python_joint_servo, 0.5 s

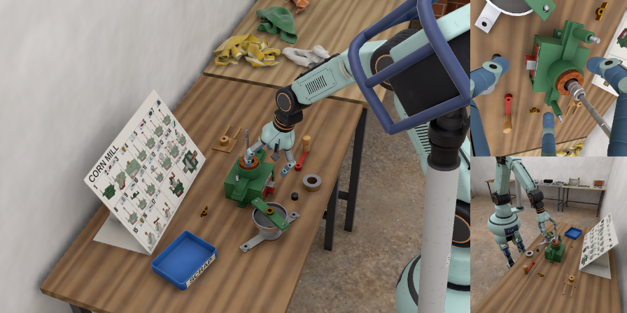R joints -5 20 107 11 29 -12, 522 70 976, 28 13 -95, 95 11 29, 102, tips 0 -59 146, 51 29 147, -51 29 147. Torso joints 274. Base. Camera -318 901 2075, 56 -48 -67, -68 -73 -6
arm.servo_j([-0.082, 0.348, 1.870, 0.200, 0.502, -0.211])
arm.gripper.move(0.102)
arm.move_thumb(0.000, -0.059, 0.146)
arm.move_index(0.051, 0.029, 0.147)
arm.move_middle(-0.051, 0.029, 0.147)
torso.move(0.274)
base.move(0.000, 0.000, 0.000)

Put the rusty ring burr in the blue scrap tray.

arm.servo_j([-0.024, 0.367, 1.825, 0.292, 0.495, -0.651])
arm.move_thumb(0.000, -0.060, 0.146)
arm.move_middle(-0.051, 0.030, 0.147)
